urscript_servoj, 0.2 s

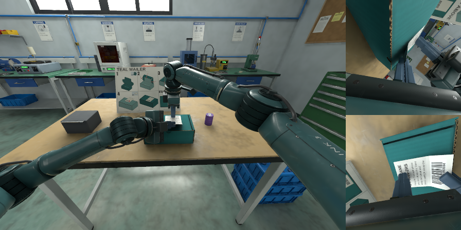R joints 99 2 -84 47 86 -95 135, 605 -27 942, 13 0 -99, -99 1 -13, 0. L joints 63 34 -62 118 -142 52 -33, 516 -18 947, 65 -66 -38, 50 -1 87, 0. Torso joints 267. Base. Head -3 30. Camera 120 -4 1220, 87 -4 -50, -4 -100 0
servoj([1.7227, 0.0435, -1.4579, 0.8263, 1.5061, -1.6662, 2.3611]) # right
rq_move(255) # right
servoj([1.0967, 0.5977, -1.0870, 2.0570, -2.4701, 0.9006, -0.5677]) # left
rq_move(255) # left
set_torso([0.267])
set_base([0.000, 0.000, 0.0000])
set_head([-0.0440, 0.5222])

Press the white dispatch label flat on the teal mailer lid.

servoj([1.6999, 0.0509, -1.4614, 0.8462, 1.4954, -1.6486, 2.3717]) # right
servoj([1.0976, 0.5978, -1.0869, 2.0556, -2.4669, 0.9004, -0.5681]) # left
set_head([-0.0458, 0.5225])
